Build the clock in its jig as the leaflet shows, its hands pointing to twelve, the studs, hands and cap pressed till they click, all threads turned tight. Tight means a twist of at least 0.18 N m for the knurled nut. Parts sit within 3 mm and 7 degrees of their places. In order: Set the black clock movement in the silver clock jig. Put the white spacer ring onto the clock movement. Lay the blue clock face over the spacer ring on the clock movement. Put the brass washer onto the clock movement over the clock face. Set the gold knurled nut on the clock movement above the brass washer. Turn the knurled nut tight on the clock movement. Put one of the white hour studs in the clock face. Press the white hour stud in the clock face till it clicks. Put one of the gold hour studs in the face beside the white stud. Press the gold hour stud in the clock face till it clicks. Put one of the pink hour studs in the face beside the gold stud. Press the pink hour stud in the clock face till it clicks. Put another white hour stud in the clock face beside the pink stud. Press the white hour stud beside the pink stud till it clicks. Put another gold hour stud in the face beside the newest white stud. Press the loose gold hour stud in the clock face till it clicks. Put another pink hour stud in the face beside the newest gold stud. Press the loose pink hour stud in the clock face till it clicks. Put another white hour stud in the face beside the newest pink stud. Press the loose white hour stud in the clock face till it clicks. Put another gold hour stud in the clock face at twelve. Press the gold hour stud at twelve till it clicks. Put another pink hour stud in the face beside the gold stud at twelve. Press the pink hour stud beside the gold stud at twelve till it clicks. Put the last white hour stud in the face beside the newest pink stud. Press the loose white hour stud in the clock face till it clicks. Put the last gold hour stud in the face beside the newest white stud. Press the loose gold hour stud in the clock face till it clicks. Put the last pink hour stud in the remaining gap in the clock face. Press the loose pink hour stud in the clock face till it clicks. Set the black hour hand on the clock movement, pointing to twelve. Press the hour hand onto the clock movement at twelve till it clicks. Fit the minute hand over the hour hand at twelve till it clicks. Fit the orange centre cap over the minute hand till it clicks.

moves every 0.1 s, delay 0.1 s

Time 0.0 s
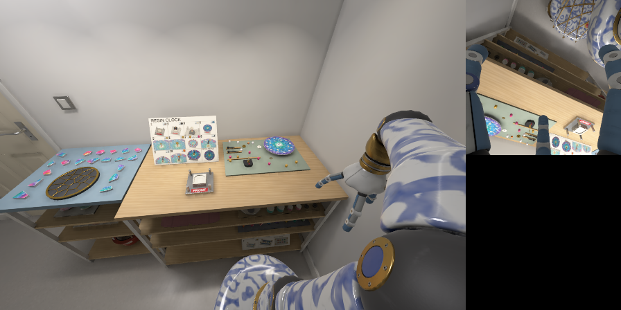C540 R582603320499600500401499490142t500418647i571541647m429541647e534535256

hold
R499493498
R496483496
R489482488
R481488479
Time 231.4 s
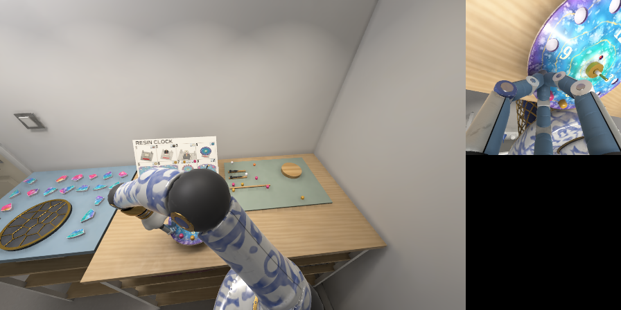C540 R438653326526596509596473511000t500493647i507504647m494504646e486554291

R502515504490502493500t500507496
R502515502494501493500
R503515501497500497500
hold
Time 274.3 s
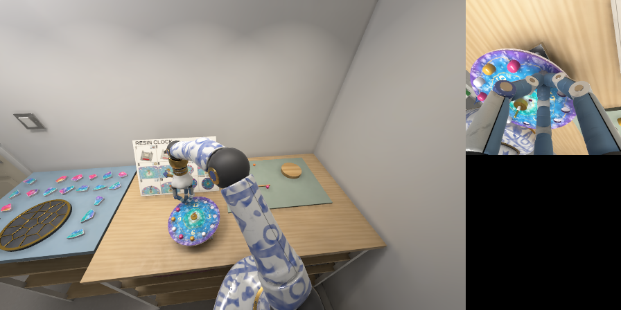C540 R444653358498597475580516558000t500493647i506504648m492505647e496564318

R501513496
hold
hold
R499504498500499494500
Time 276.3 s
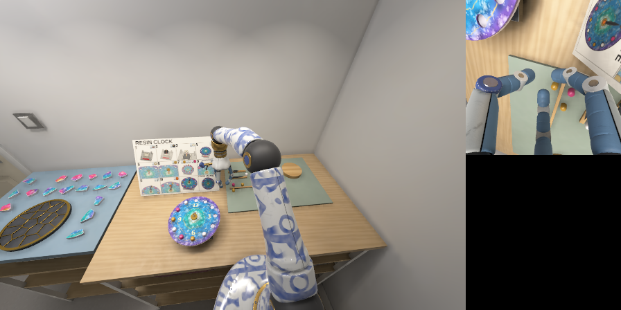C540 R488652382504596471525527593026t500479647i518510647m482511647e518567330

R533513518499485504500
R533512518500484504500
R533513518500484504500
R534513518500485504500
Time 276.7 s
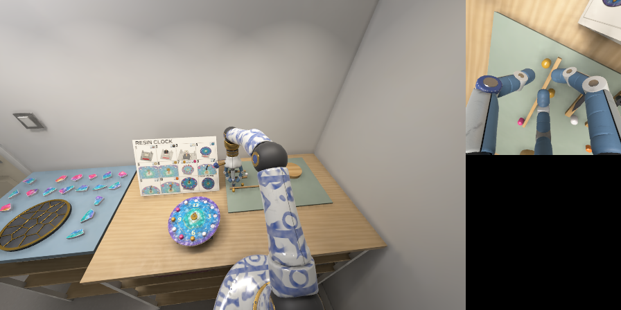C540 R502657390504596471501529596026t500479647i518510647m482511647e524572335

R531512517500486504500
R520507510500491502500
R507503503
hold
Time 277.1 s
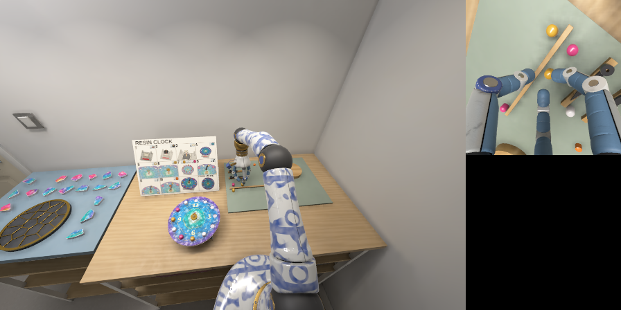C540 R512661395505596471484529594026t500479647i518510647m482511647e530577338

hold
R500507501
R499513502
R499514502
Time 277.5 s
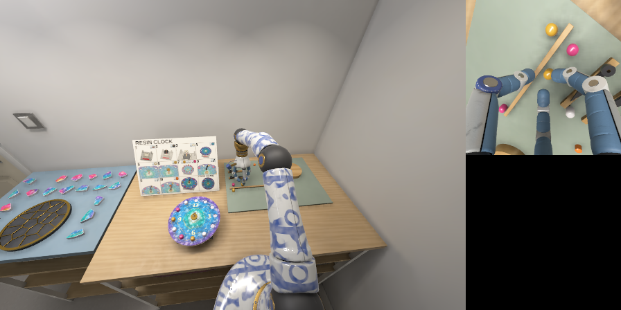C540 R512663395505596471484529594026t500479647i518510647m482511647e530578339

R500511501
R500509500
R500508499
hold
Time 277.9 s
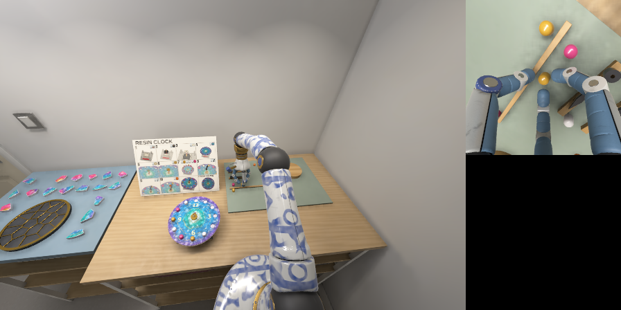C540 R512668396505596471484529594026t500479647i518510647m482511647e530581340

hold
hold
Rt500505500i496497500m505497500
R500500500
Rt500506500i495497500m505497500
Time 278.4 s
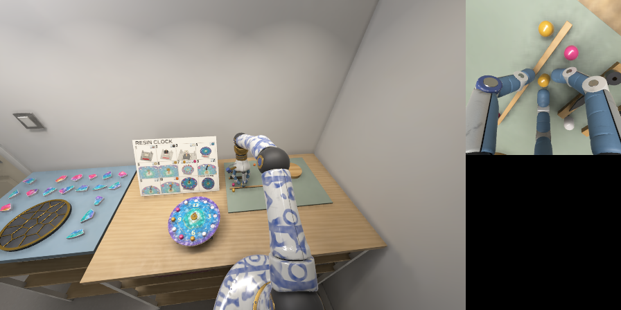C540 R512669396505596471484529594024t500480647i517510647m482510647e530581340

Rt500506500i495498500m505497500
Rt500505500i495498500m505497500
Rt500501500i497499500m503498500
Rt500504497i494497496m506496496
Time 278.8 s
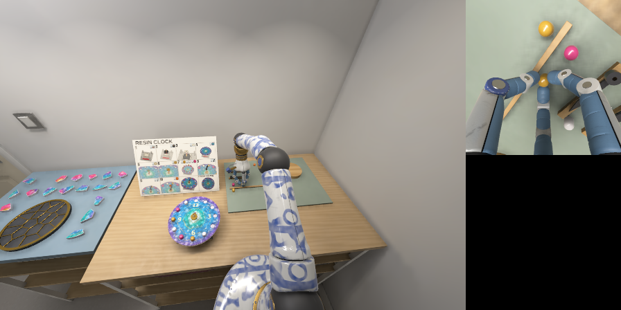C540 R512669396505596471484529594012t500486647i513507647m487507648e530581340

Rt500509495i489494493m511493493
Rt500512494i486492491m515492490
Ri487492492
hold
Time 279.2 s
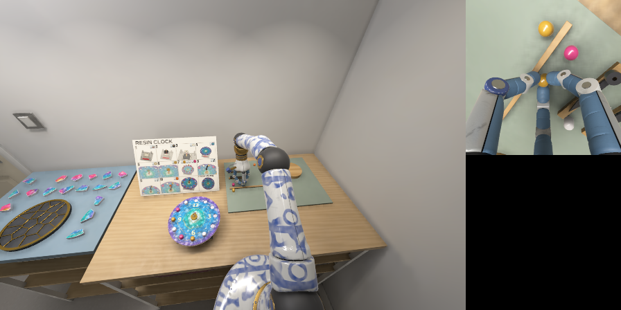C540 R512669396505596471484529594010t500487646i511507646m489506647e530581340

Rm513492492
hold
hold
R498487499500499501500
R494475496500496502500
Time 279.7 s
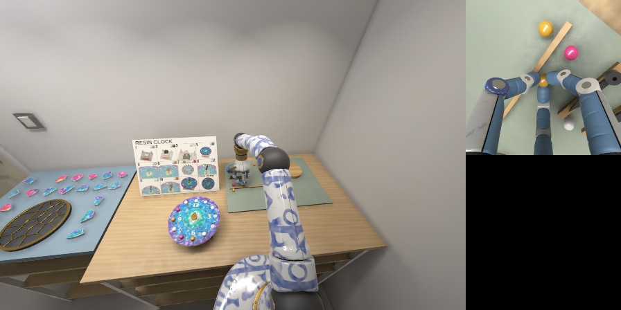C540 R512669396505596471484529594010t500487646i511506646m489506646e530581340

R489475492502484505500
R484483489504471508500
R480487487505464509500
R477489485505463509500
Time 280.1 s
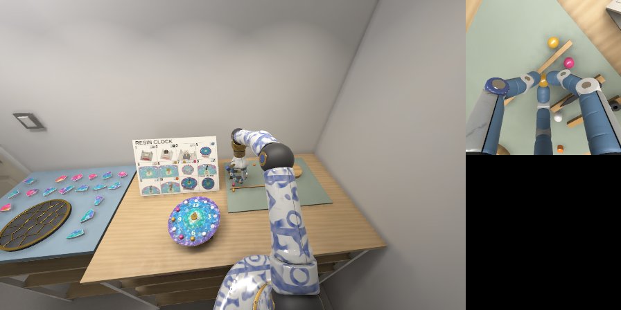C540 R507659392504597477455522586010t500487646i511506646m489506646e530570334

R476490484506462509500e507480485
R476490484506462508500
R476490484506461506500
R474491483506460505500
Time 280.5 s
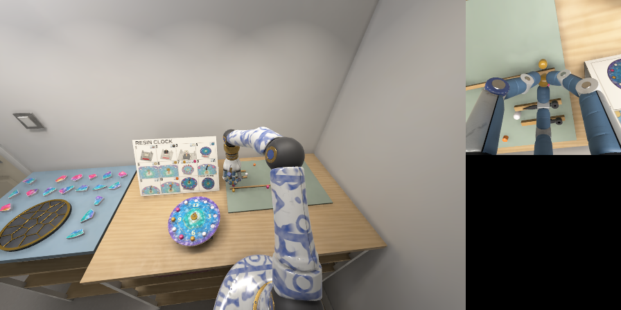C540 R498656387503599486417510555010t500487646i511506646m489506646e532564329

R474492483506459505500
R475492483507459504500
R474493483507458502500
R473494482507459501500
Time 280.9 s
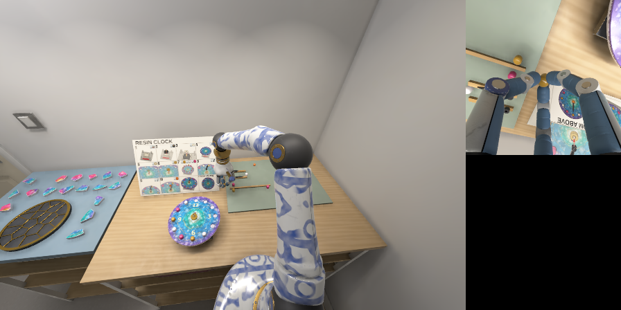C540 R487652380501600498400501499010t500487646i511506646m489506646e532557323

R473495482507459500500
R474495482508459499500
R474496483508460498500e498495494
R474497483508461496500e497497496
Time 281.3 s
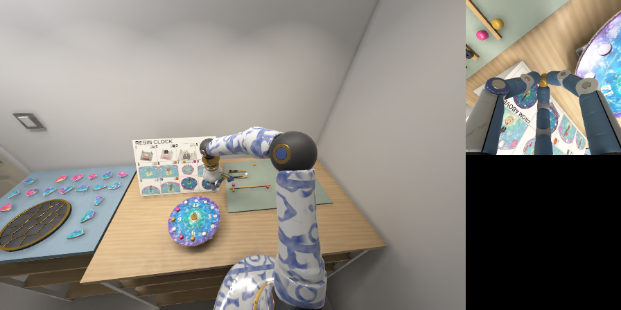C540 R475650372499600509419505441010t500487646i511506646m489506646e531554318

R474498483508461495500
R474498483508462495500
R476499484508464494500
R477500484508465493500
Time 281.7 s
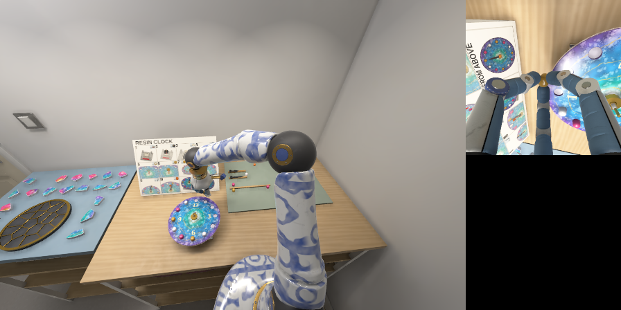C540 R465649366498598520465518408010t500487646i511506646m489506646e529552317

R481505487506471494500
R486509490505479495500
R492508495503489497500
hold
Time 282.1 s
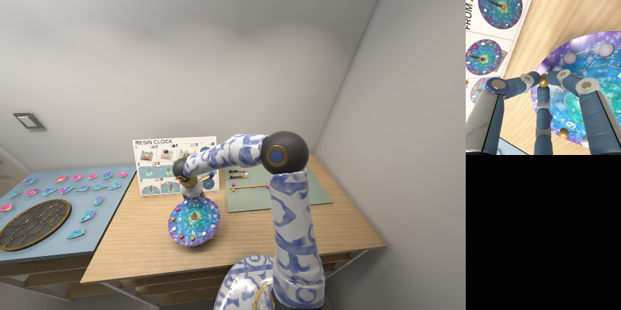C540 R456651360496596528508529405010t500487646i511506646m489506646e525552316

hold
hold
R500499500500500500500
R500500500
R501503500i488491492m512492492
